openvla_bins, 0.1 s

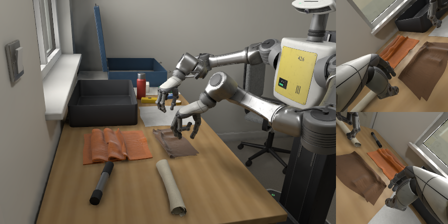R -1 -18 1285, -5 93 37, -84 16 -52, 29, tips 15 28 134, 25 73 135, 7 73 135, -11 43 71. L 68 85 1030, -5 93 36, 100 6 -1, 30, tips 15 -28 134, 26 -73 135, 7 -74 135, -11 -43 71. Base. Camera 551, 5 -93 -36

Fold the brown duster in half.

128 128 128 128 127 128 72 128 128 128 128 128 128 128 128 128 128 128 128 128 128 129 128 131 129 75 128 128 128 128 127 128 128 127 128 128 128 128 128 128 128
